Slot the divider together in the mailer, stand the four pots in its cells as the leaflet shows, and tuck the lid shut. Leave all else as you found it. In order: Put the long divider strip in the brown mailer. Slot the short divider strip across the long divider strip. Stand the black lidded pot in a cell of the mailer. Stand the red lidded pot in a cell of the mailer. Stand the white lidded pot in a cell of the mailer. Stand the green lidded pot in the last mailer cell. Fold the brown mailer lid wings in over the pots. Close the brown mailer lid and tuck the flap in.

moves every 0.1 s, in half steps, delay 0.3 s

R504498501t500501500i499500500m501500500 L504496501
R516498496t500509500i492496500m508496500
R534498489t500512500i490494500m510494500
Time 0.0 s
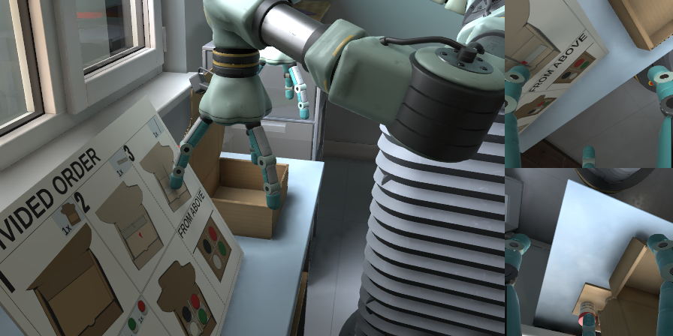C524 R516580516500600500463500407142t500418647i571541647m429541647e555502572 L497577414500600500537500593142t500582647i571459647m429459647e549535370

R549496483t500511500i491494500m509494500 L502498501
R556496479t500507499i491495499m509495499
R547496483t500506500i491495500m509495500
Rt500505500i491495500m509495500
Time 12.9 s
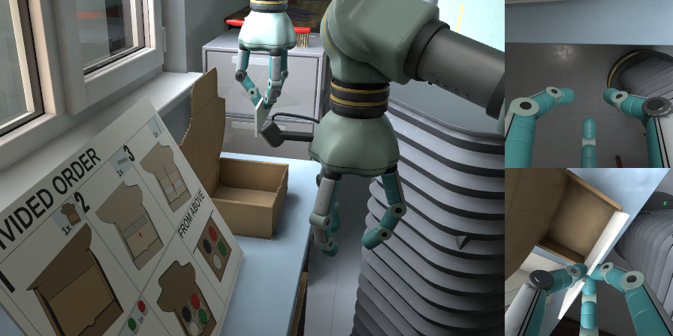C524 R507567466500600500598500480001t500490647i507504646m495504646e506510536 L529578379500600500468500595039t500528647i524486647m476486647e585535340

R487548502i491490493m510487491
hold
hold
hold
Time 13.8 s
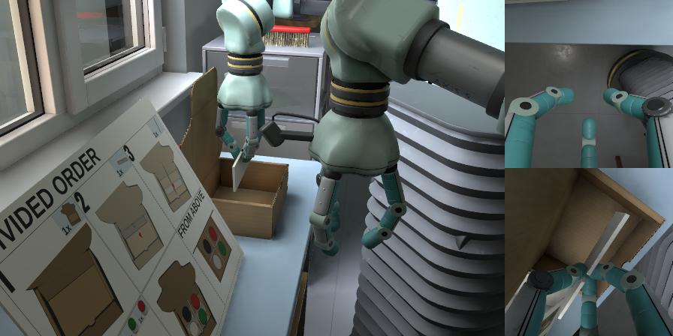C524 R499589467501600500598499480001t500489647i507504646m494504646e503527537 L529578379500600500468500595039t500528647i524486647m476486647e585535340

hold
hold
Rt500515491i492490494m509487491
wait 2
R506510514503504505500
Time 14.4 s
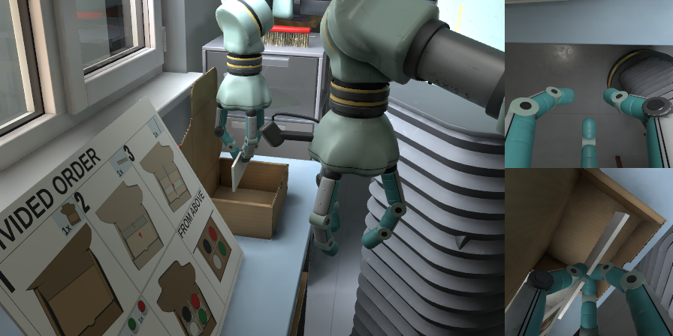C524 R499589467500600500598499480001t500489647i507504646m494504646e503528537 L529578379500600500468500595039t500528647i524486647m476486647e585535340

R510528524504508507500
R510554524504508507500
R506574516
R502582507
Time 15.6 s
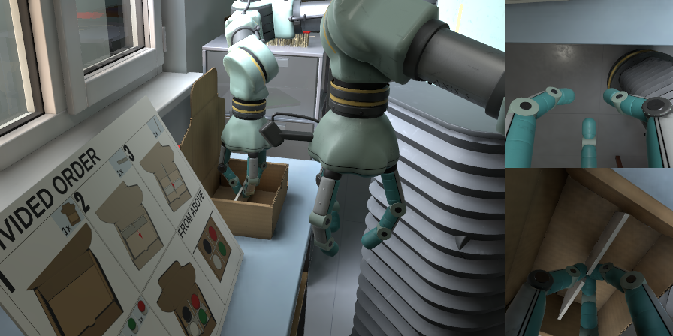C524 R500609470497600502597503477001t500489646i507503646m494503646e504540538 L529578379500600500468500595039t500528647i524486647m476486647e585535340

hold
Rt500508496i497495497m505494496
R501496502t500501500i499500500m501500500
Rt500499500i501501500m499501500
R502494501t500497500i502501500m497501500
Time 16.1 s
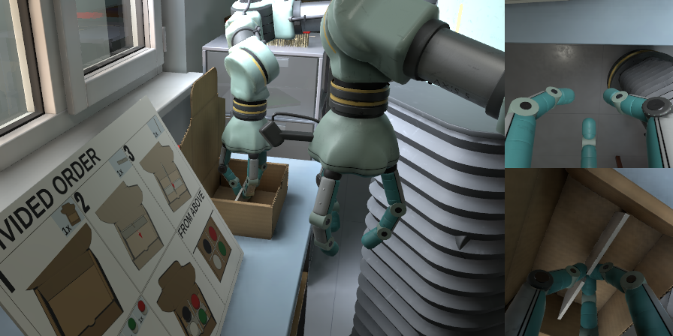C524 R500609470496600502597504477001t500489646i507503646m494504646e504541538 L529578379500600500468500595039t500528647i524486647m476486647e585535340

R502490501t500497499i504501499m496501499
R502482501t500492499i508504500m490504500
R503464503t500488500i512507501m487507501
R508444509t500491500m489506501
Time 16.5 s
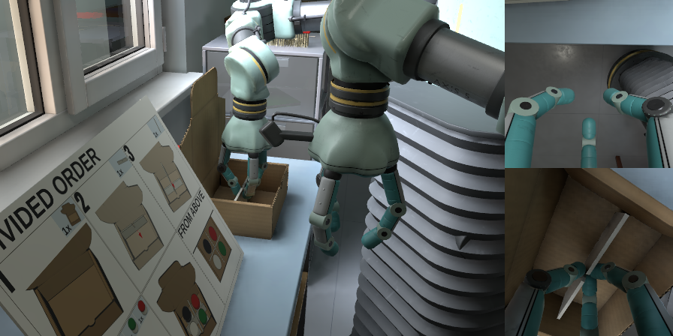C524 R500609470496600502597504477006t500486647i508505646m492505646e504540539 L529578379500600500468500595039t500528647i524486647m476486647e585535340

R527428535
R552422563i503502500m497502500
R573422593501500498500
R583424608
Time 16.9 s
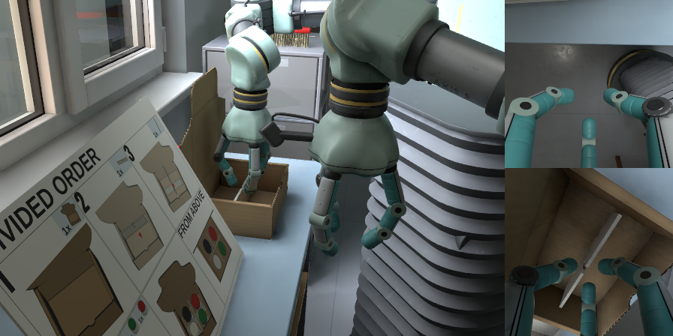C524 R500603470496600502597504477031t500475646i519511647m480511647e504537539 L529578379500600500468500595039t500528647i524486647m476486647e585535340

R570426621
R551428630499498498500
R510434634
R470444635
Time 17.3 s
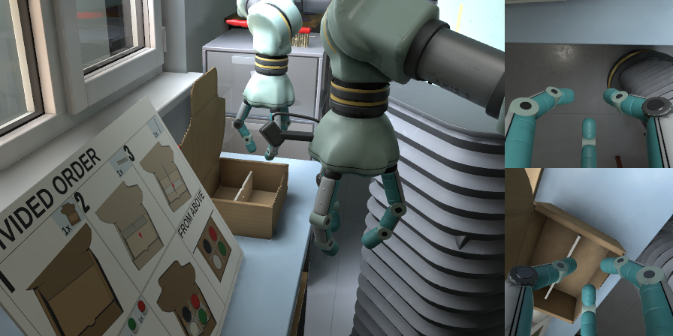C524 R511591484496600501597504477034t500475646i521512646m478512647e507528551 L529578379500600500468500595039t500528647i524486647m476486647e585535340

R429456625501500496500
R401466615501500496500
R379476598
R368484580
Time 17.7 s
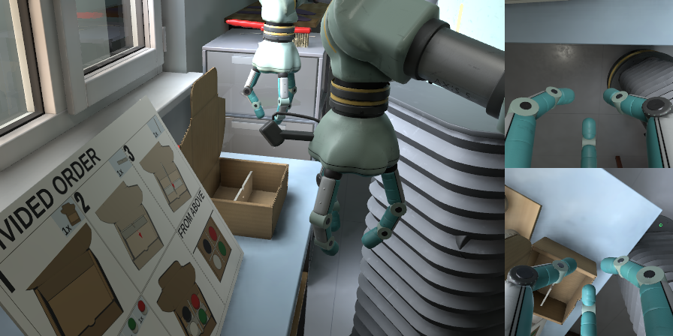C524 R512581506497600500597503477034t500475646i521512646m478513647e519522573 L529578379500600500468500595039t500528647i524486647m476486647e585535340

R358496550500498500500
R356508515
R364524468
R377536428502500501500
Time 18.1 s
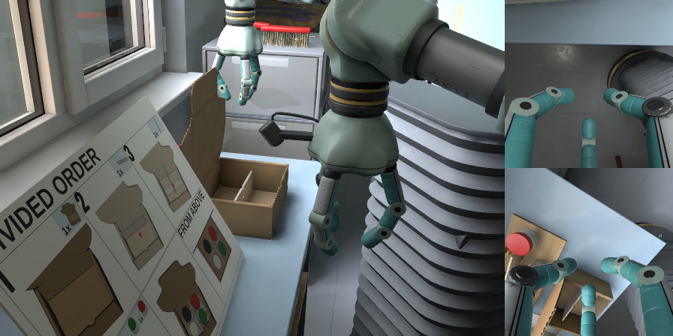C524 R493577521499600500597501477034t500475646i521512646m478513647e527524583 L529578379500600500468500595039t500528647i524486647m476486647e585535340

R396546394
R414550376500500500500
R427556374
R437556381
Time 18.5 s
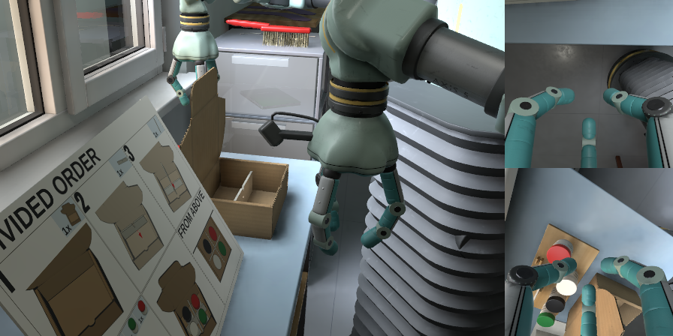C524 R471581517500600500598500478034t500475646i521512646m478513647e519526573 L529578380500600500468500595039t500528647i524486647m476486647e585535340

R451554404
R467548430
R483532459
hold
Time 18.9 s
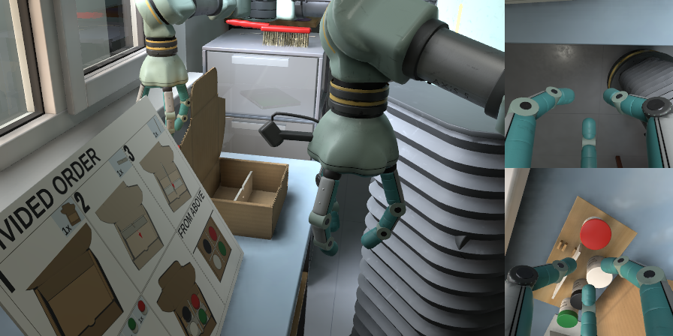C524 R458590498501600500598499478034t500475646i521512646m478513647e507531552 L529578379500600500468500595039t500528647i524486647m476486647e585535340

hold
hold
hold
hold
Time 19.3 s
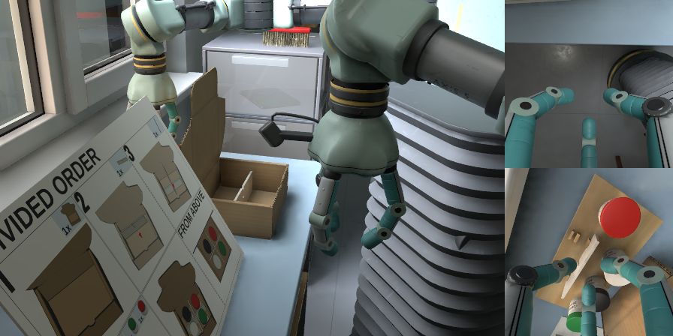C524 R454596492501600500598499478034t500475646i521512646m478513647e504535542 L529578379500600500468500595039t500528647i524486647m476486647e585535340

hold
R502516499t500504500i496498500m505497500
R502534499
R502550499t500504500i496498500m505497500
R502550501t500504500i496497500m505497500
R502542501t500504500i496497500m505497500
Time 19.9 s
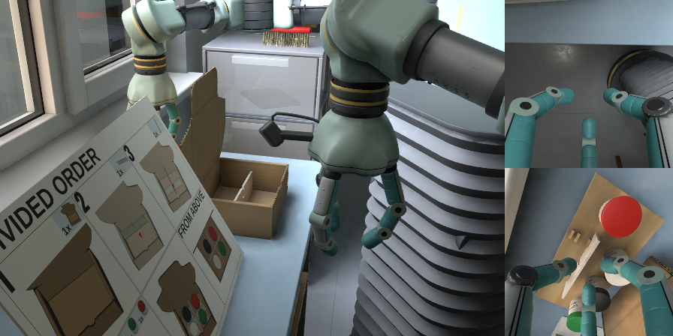C524 R454596491500600500598500478032t500476646i521512646m479512647e504535542 L529578379500600500468500595039t500528647i524486647m476486647e585535340

R504530501t500504500i496497500m505497500
R504516501t500504500i496498500m505497499
Rt500504500i495498500m505497499
Rt500504500i495498500m505497500
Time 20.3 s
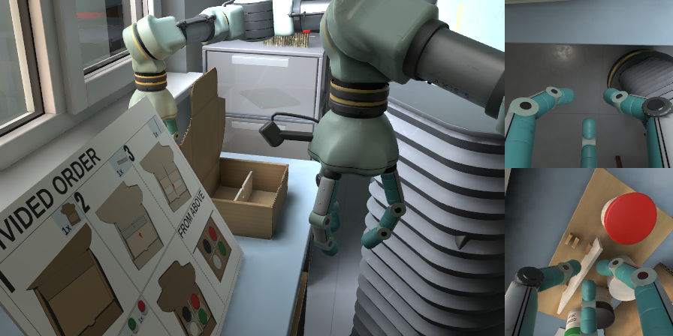C524 R454604491500600500598500478020t500481646i516509647m486508647e505540541 L529578379500600500468500595039t500528647i524486647m476486647e585535340

Rt500504500i495497500m504498500
Rt500504500i495497500m504498500
Rt500499500i495497500m505497500
Rt500502499i497498498m503497498
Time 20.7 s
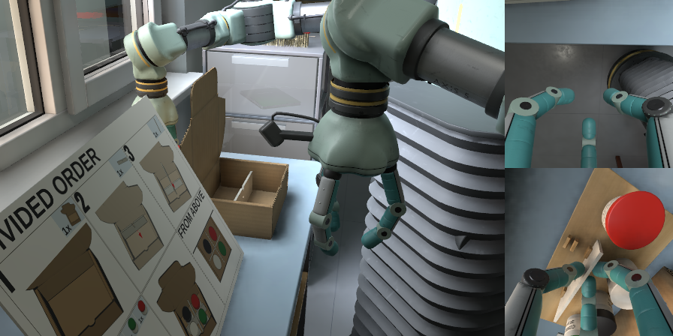C524 R455607491500600500598500478008t500486646i511506647m491505647e505541541 L529578379500600500468500595039t500528647i524486647m476486647e585535340

R502494501t500508496i491494494m509494494
R502474501t500513494i486492490m515491489
R502448501t500514493i484491489m516491488
R505410504500510500500m516490489
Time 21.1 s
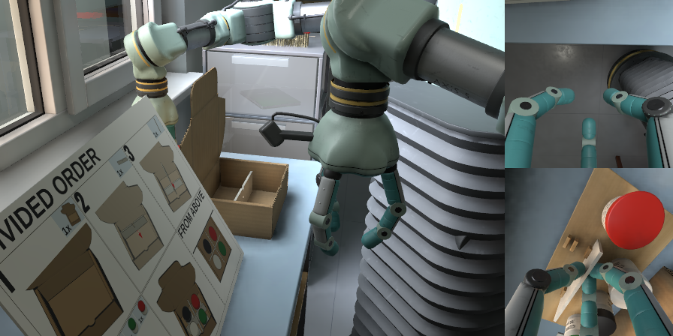C524 R455607491500600500598500478004t500486647i507504648m494504648e505541541 L529578379500600500468500595039t500528647i524486647m476486647e585535340

R508382507500520500500e498428508
R518360516500530500500e502410515
R531354528500536500500
R552366549500540500500
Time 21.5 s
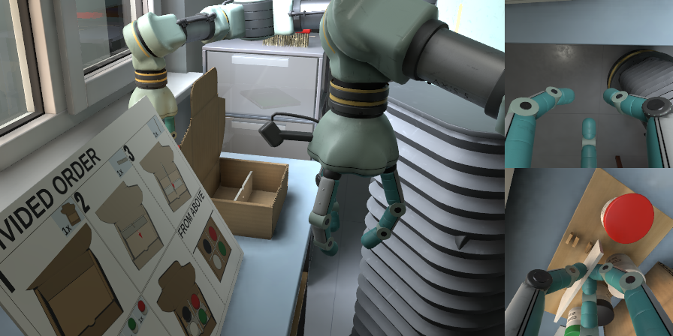C524 R455601491500600500597500478001t500489646i506504646m495504646e505538542 L529578379500600500468500595039t500528647i524486647m476486647e585535340

R573388570500544500500
R592428590501546498500
R606466600501548498500
R615500605501550498500
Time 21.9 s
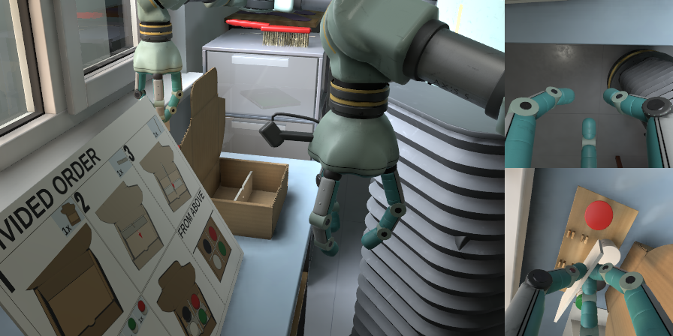C524 R458579495500600500592500460001t500489646i506504646m495504646e506523548 L529578379500600500468500595039t500528647i524486647m476486647e585535340

R620518601501550498500
R629526586499552498500
R638528570499552498500
R646524541501552498500
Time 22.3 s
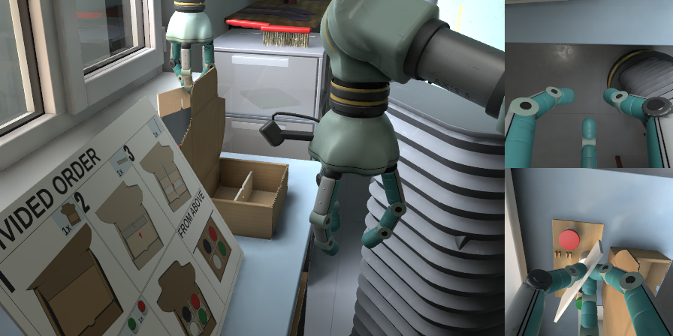C524 R474570510499600500578501438001t500489646i506504646m495504646e516517567 L529578379500600500468500595039t500528647i524486647m476486647e585535340

R651522512501552498500
R648516471501552498500
R637516439501554498500
R608516403501552498500
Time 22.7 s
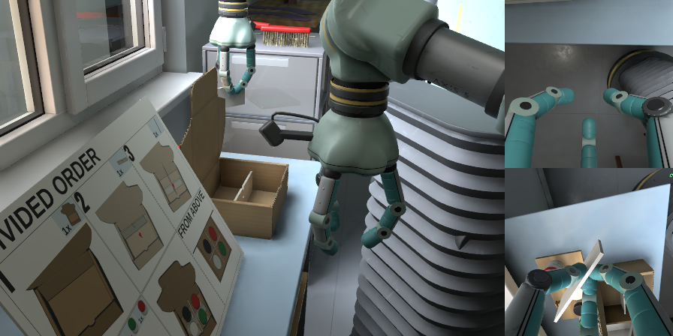C524 R495574522499600499557500418001t500489646i506504646m495504646e529520584 L529578380500600500468500595039t500528647i524486647m476486647e585535340

R574520376501552498500
R530524359499550498500
R494528352499548498500
R464530354498546499500
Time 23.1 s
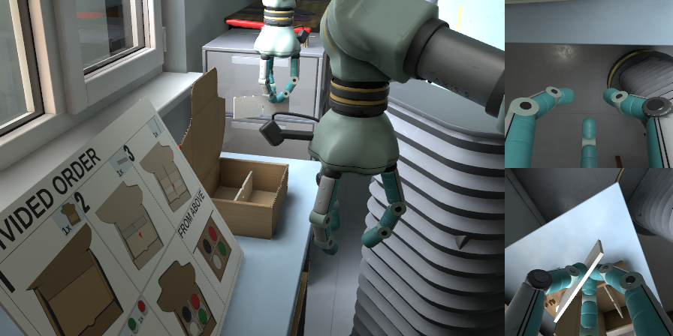C524 R517577516499600500531500405001t500489646i506504646m495504646e530518584 L529578380500600500468500595039t500528647i524486647m476486647e585535340

R446532359498544499500
R437532367498540499500
R436532379498536501500
R448532401498528501500
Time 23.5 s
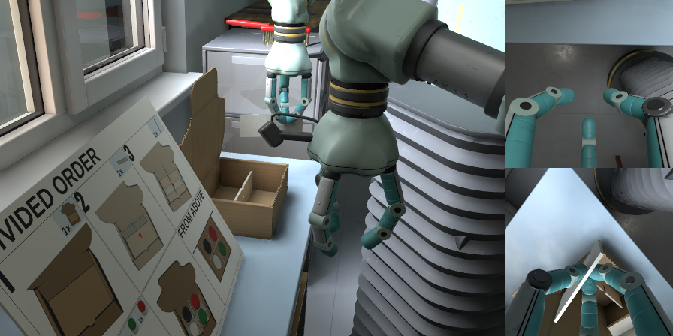C524 R518582493500600501504501400001t500489646i506504646m495504646e514512562 L529578379500600500468500595039t500528647i524486647m476486647e585535340

R463530428498520501500
R479522458
hold
R497502495
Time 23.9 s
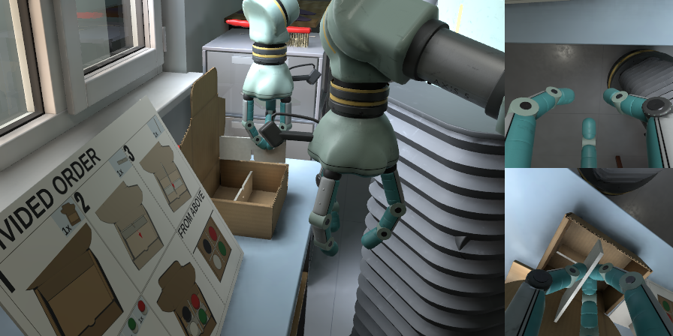C524 R509587473500600501482501402001t500489646i506504646m495504646e506513541 L529578379500600500468500595039t500528647i524486647m476486647e585535340

hold
hold
hold
R498514501504502501500
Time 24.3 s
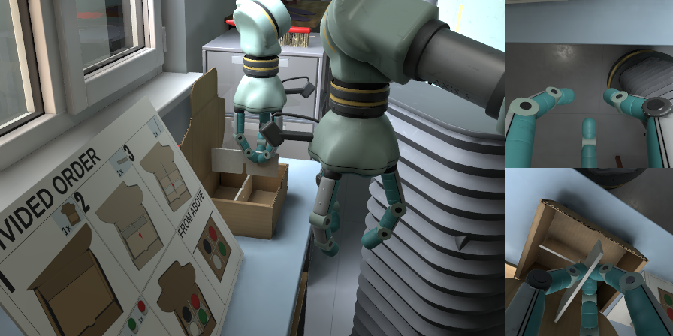C524 R506590467500600500478500402001t500489646i506504646m495504646e505515536 L529578379500600500468500595039t500528647i524486647m476486647e585535340

R495530503506504500500
R495544503
R498550501504502499500
R501552502
R502552501
